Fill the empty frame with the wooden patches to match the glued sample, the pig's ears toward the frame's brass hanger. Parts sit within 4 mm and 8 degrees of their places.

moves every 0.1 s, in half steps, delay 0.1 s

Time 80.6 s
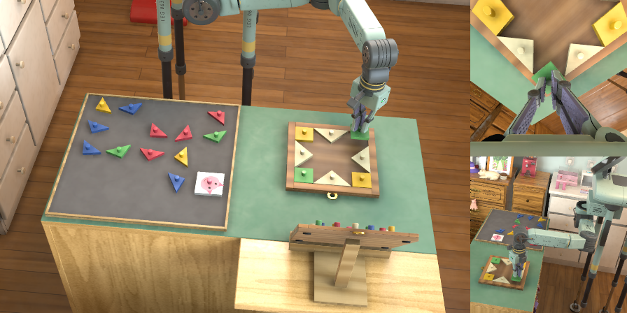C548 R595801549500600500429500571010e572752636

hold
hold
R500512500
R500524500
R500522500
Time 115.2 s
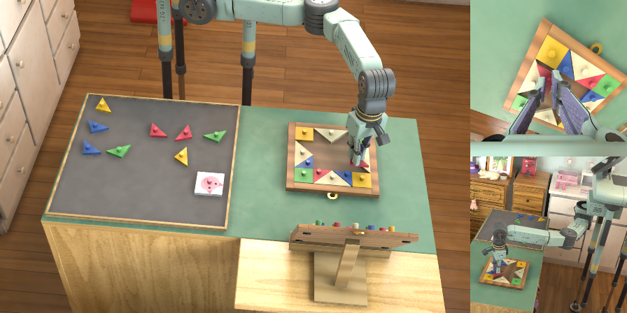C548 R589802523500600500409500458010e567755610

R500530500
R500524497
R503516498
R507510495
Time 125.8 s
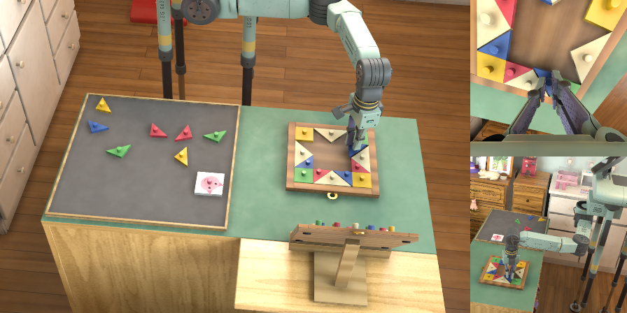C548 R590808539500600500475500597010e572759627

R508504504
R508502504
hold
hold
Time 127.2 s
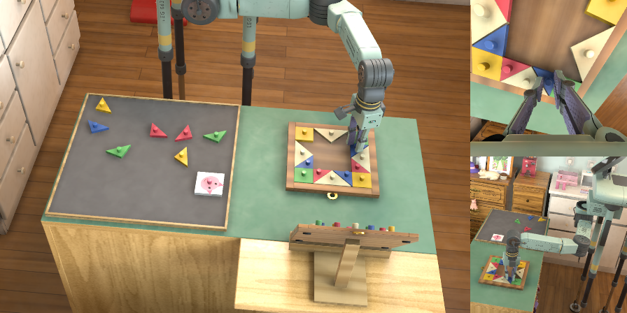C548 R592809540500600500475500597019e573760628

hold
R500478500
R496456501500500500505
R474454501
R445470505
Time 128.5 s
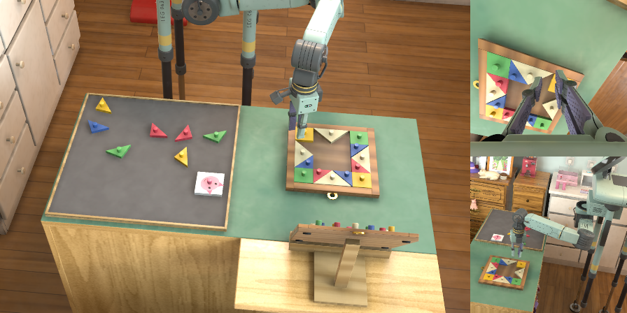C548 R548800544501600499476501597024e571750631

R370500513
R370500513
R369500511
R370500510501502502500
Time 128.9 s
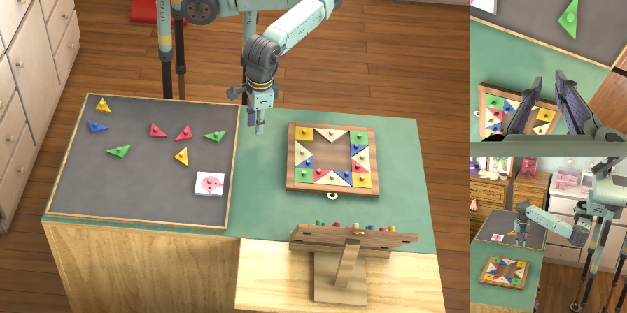C548 R521800547501600500476501597024e569746623

R372500512e472496422
R369500511e464496413
R369500511
R369500511500502503500
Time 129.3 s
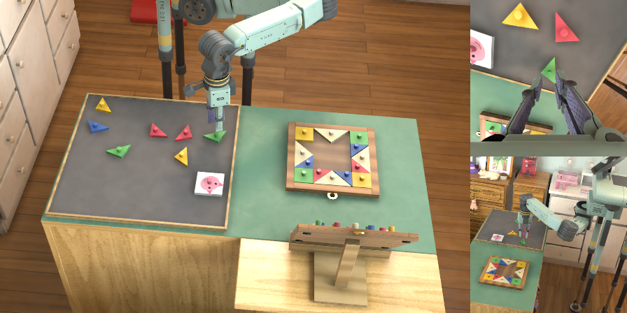C548 R494800549501600500477500597024e563744607

R372500512
R374500512
R395504510
R417510507
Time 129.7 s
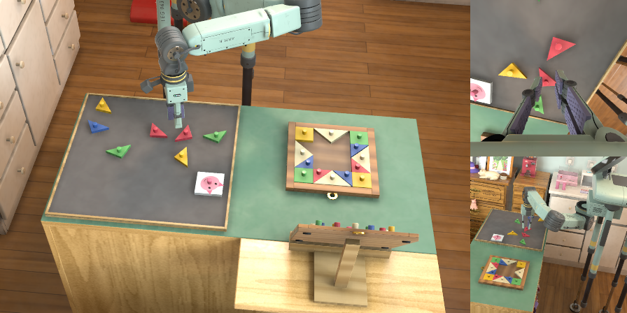C548 R467800552501600500478500598024e549739588

R453514503
R478518500
R493518500
R500516500
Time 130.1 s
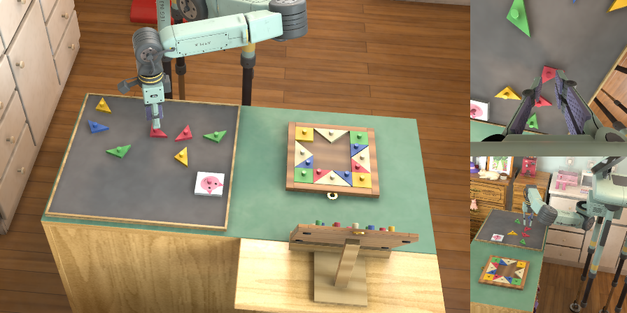C548 R455803553501600500478500598024e541738580

hold
R500504500
hold
R500500500500502500500
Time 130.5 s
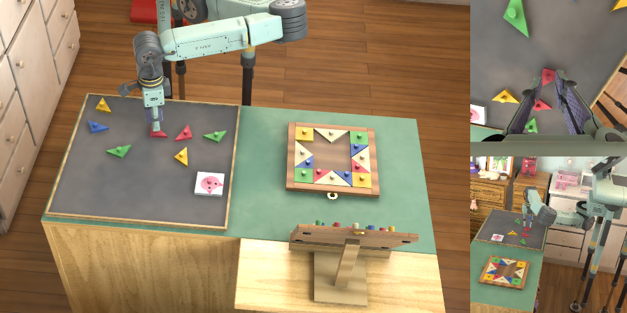C548 R455805553500600500478500598024e541739580

hold
hold
R499516498
R500528497500500500476
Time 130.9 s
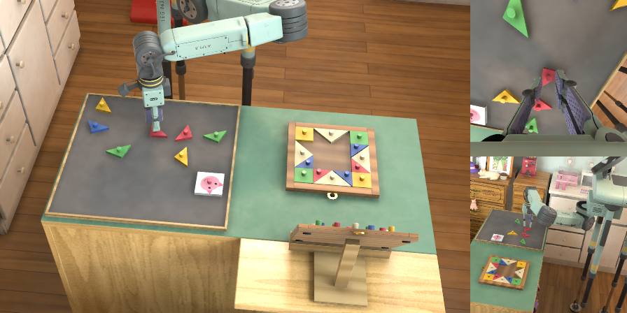C548 R455805553500600500479500598024e541739580

R499528498
R500516500
R500508500
hold
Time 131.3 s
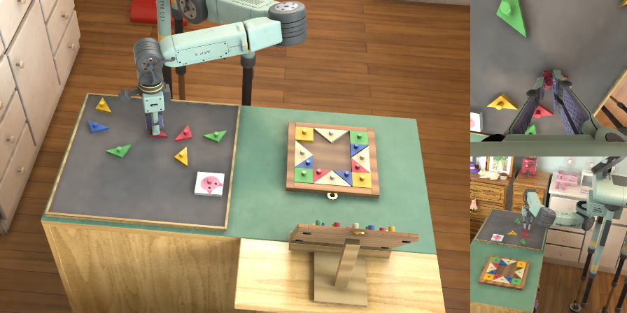C548 R455810553500600500479500598011e541741578

hold
hold
hold
R500476500
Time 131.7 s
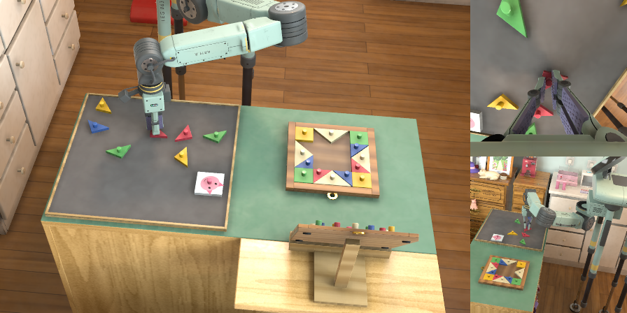C548 R455810553500600500479500598010e541741579

R506450501500498500500
R529440499500488500500
R557450497500476500500e542504539
R593466494500464500500e567530558
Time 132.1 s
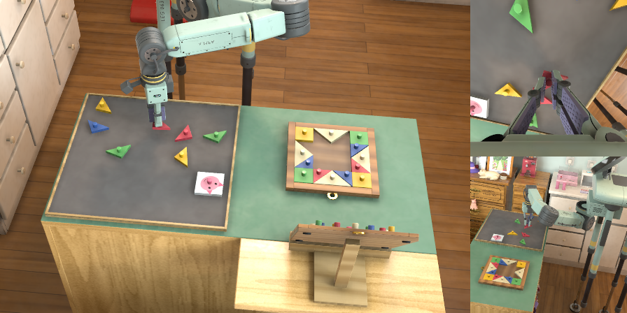C548 R459801553500600499473501596010e543738582

R620486494502458499500
R635496494502456499500
R636498493502456499500
R636500493502456499500
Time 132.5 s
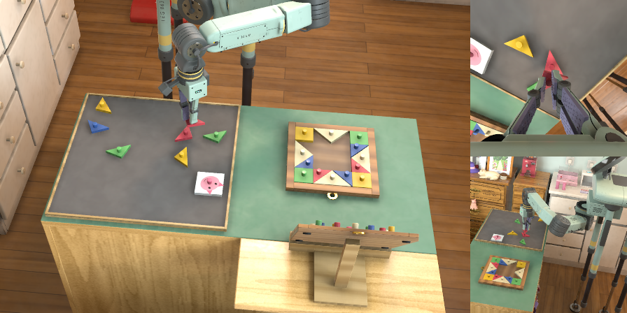C548 R484797551499600500446500584010e558742598

R635502494500456497500
R636502493499456498500e530492596
R635500494499456498500
R635500494499456498500
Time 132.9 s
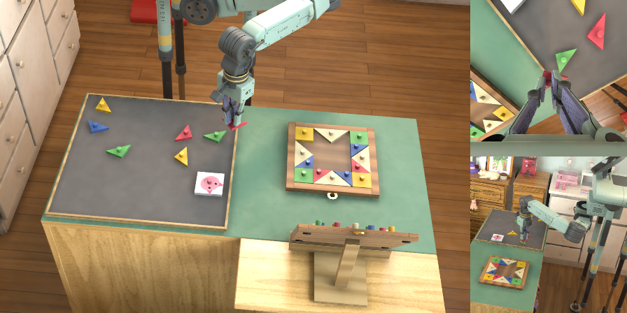C548 R512797550499600500422499563010e567744619

R636500493502456499500
R638500491502456499500
R637500494500454497500
R635500494499456498500
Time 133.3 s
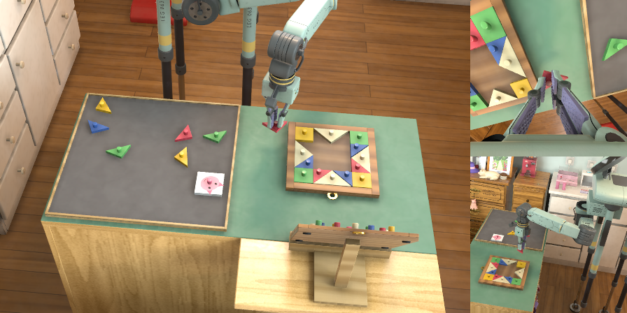C548 R540797548499600501406499535010e570744632

R636500493499456498500
R634502492499456498500
R632502493500456497500
R610506494500460497500
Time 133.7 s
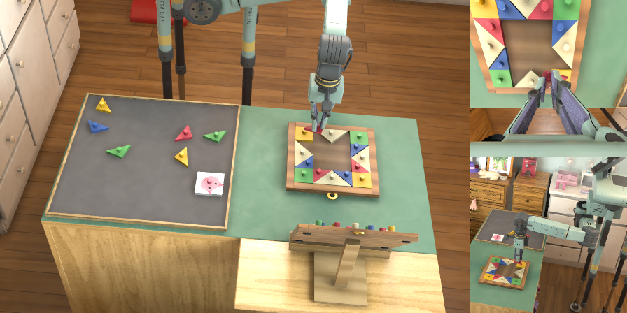C548 R569797547499600500400499503010e571745637

R580510493500466497500
R548514496499478498500
R522518497499488498500
R505518497
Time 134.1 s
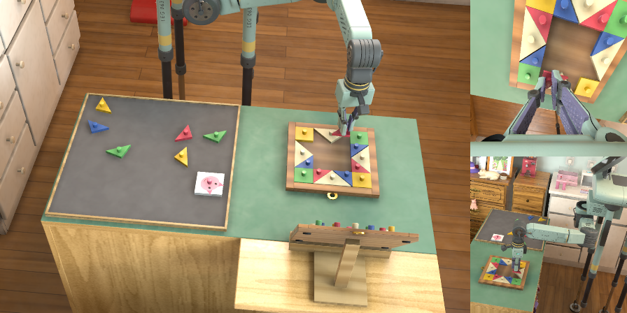C548 R584800547499600500402499483010e571746635

R499516498
R499510498
R500504500
hold
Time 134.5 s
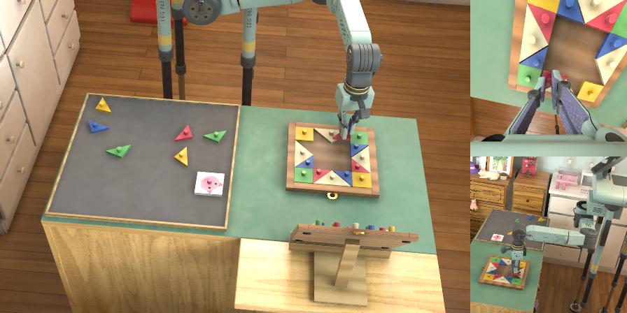C548 R585802546500600500402500481010e571748636

hold
R500514500
R498526501500498500500
R498528501
R500522500
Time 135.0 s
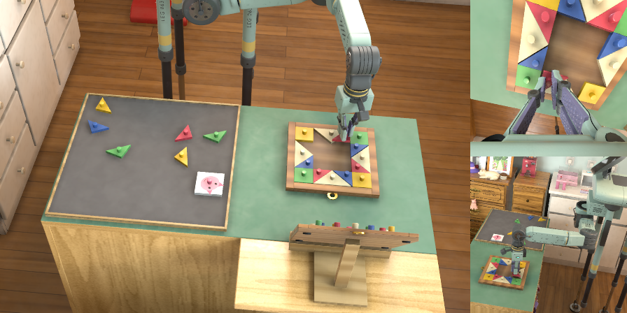C548 R584805546500600500402500481010e572749636

R502516503
R505512507
R506506508
R506502508
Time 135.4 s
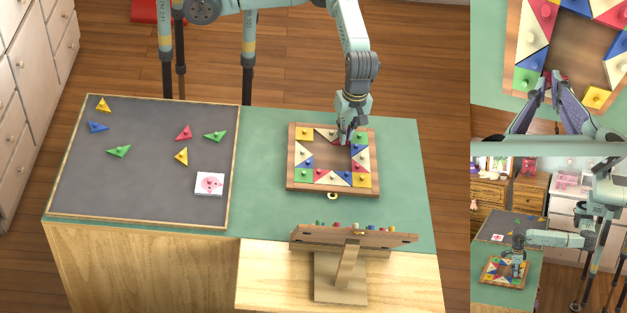C548 R585809547500600500402500481010e572751636

hold
hold
hold
R500500500500500500510
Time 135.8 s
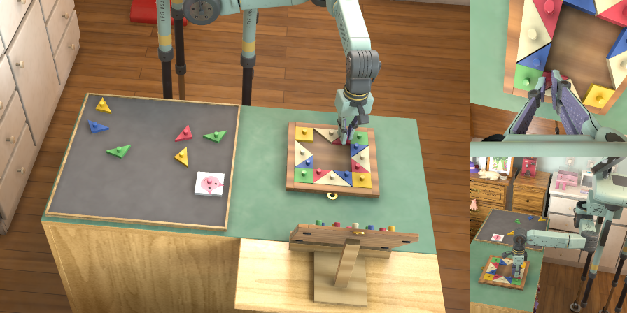C548 R585809548500600500402500481010e572751637

R501500502500500500509
hold
R500500500
hold
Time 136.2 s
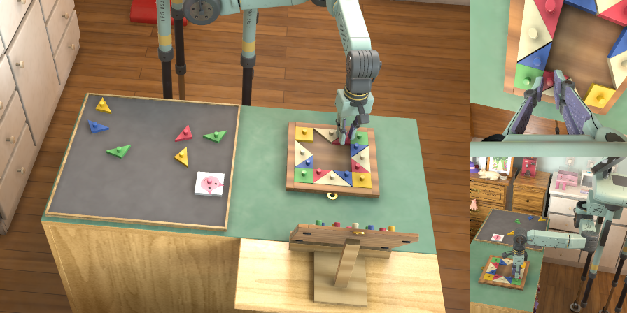C548 R586809548500600500402500481019e572751638

hold
R500476500
R494456499500500500505
R471456501
R443472503
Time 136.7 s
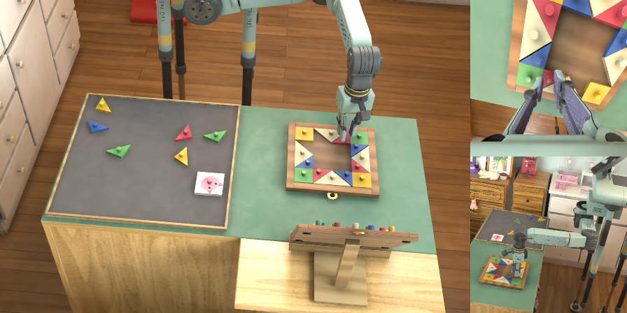C548 R585805548500600500402500481020e572749637

R409484505
R380490506500498500500
R364496505
R361498507501498502500
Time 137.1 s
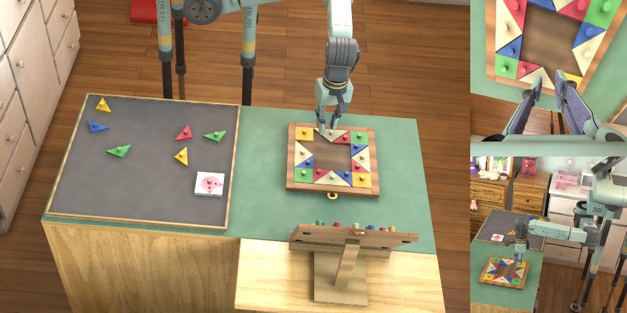C548 R568800549501600500402500480024e571745639

R362500509501498502500
R361500507
R363500506501498502500e492486457
R363500506
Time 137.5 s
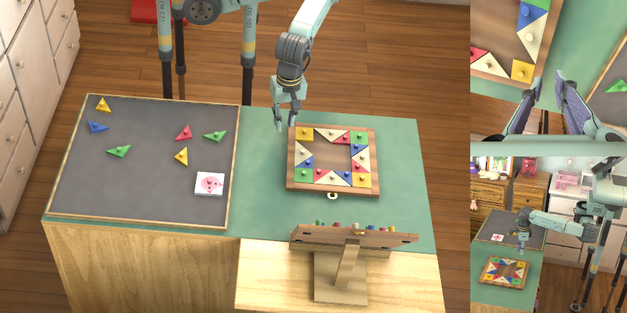C548 R539800551501600500402501479024e569740635

R361500507500498503500e491506435
R365500506e488514423
R363500506501498502500e478502413
R363500506501498502500e466490406
